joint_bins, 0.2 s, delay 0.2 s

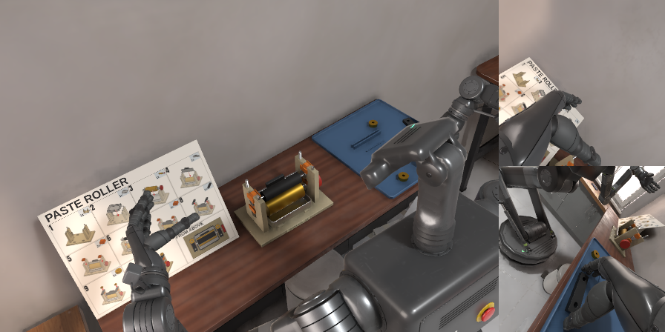R joints 100 89 -99 92 128 -83 -101, 365 -450 21, 13 2 -99, -13 99 1, 95, tips 15 -9 124, 21 101 126, 4 102 125, -13 103 121, -28 102 104. L joints 37 38 54 129 87 -92 86, 354 365 361, 47 -88 6, -88 -47 -3, 96, tips 15 12 123, 21 -106 124, 4 -106 125, -13 -107 122, -28 -104 102. Torso joints 226. Base. Camera -253 456 1002, 66 -30 -69, -51 -85 -11

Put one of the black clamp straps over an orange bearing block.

128 128 128 128 128 128 128 223 128 129 128 128 126 128 128 126 128 128 126 128 128 125 129 128 128 128 128 128 128 128 255 128 128 128 128 128 128 128 128 128 128 128 128 128 128 128 128 128 128 128
